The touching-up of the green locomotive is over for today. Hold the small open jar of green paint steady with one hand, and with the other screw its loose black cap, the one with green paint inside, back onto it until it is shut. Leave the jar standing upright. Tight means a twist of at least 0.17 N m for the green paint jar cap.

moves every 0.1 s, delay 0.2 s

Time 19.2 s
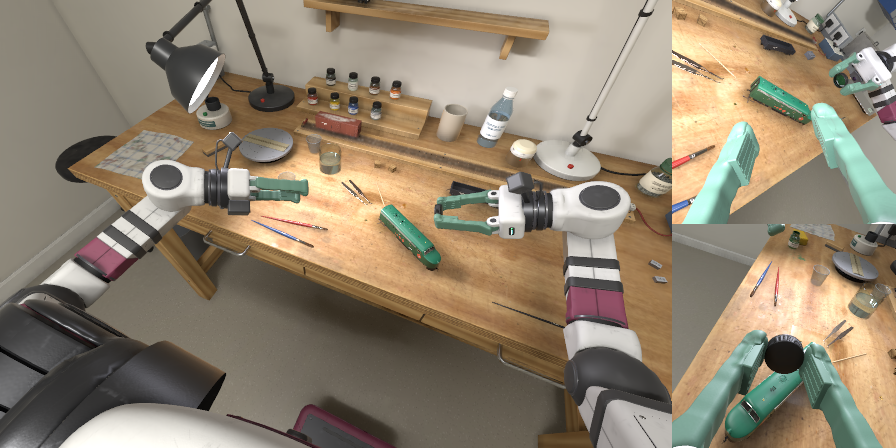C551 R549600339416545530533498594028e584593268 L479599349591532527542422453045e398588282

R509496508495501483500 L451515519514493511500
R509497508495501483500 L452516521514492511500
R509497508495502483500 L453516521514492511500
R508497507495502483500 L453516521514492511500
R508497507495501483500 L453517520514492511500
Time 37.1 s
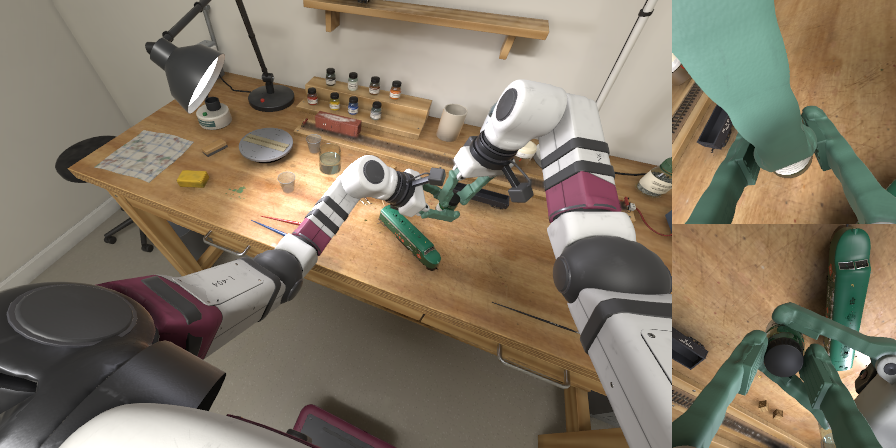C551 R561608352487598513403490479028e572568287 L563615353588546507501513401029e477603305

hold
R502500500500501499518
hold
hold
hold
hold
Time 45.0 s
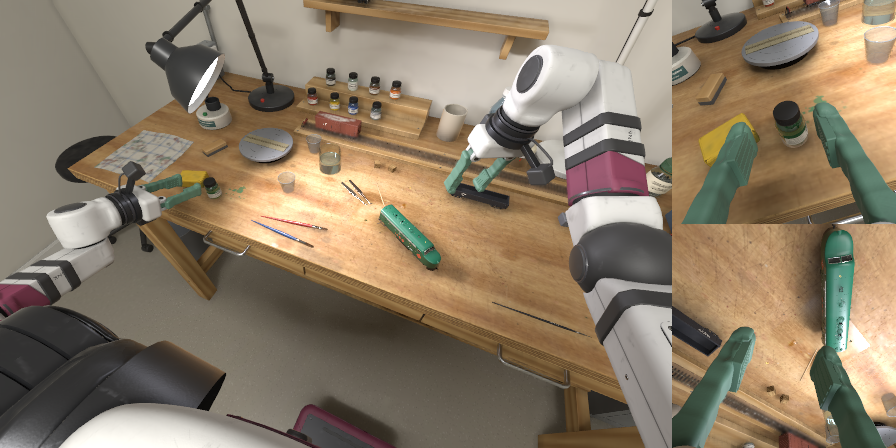C551 R562597351488598513402490482046e574563287 L415617372546536582587500451047e390582268

done
